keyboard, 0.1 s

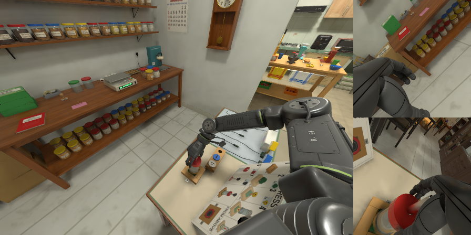R 95 555 318, 1 100 0, -80 1 -61, 66, tips 12 0 104, 20 79 105, 5 78 105, -9 35 52, -19 34 47. L -559 367 41, 0 100 0, 70 0 -71, 56, tips 13 -5 105, 20 -73 105, 5 -74 105, -8 -34 55, -18 -33 50. Base. Camera 685, 0 65 76, 100 0 0

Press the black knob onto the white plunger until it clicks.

R> r10
